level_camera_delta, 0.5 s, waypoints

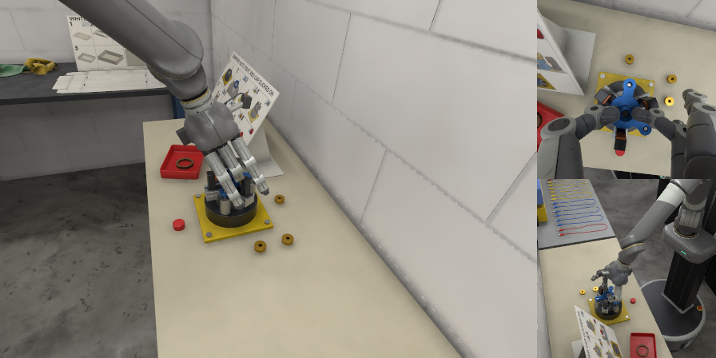R -57 391 550, 34 93 13, 46 -4 -89, 17, tips 0 -22 158, 30 99 175, 0 18 162, -30 95 176. Camera 523, 4 60 80, 100 -7 0

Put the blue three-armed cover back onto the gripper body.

R499506499503511491485t500504498i500500500m500493496r500500500
